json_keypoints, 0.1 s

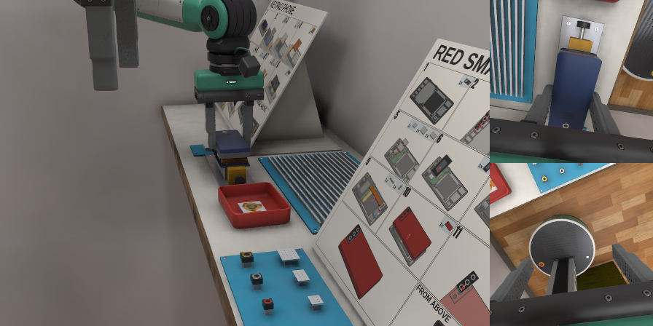R 368 -146 256, 0 0 -100, 0 -100 0, 110. L 473 243 60, 0 1 -100, -98 -19 0, 49. Camera 482 -724 356, 2 94 -33, 100 -2 0
{"right": {"points": [368.0, -145.5, 376.4, 367.8, -80.7, 256.3, 367.8, -210.7, 256.5]}, "left": {"points": [472.9, 242.3, 179.9, 439.0, 236.5, 59.9, 506.9, 249.7, 60.0]}}

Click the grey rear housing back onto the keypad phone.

{"right": {"points": [368.4, -145.6, 376.2, 368.1, -80.8, 256.1, 368.0, -210.8, 256.3]}, "left": {"points": [472.7, 242.0, 175.9, 444.0, 237.2, 55.8, 501.5, 248.4, 56.0]}}
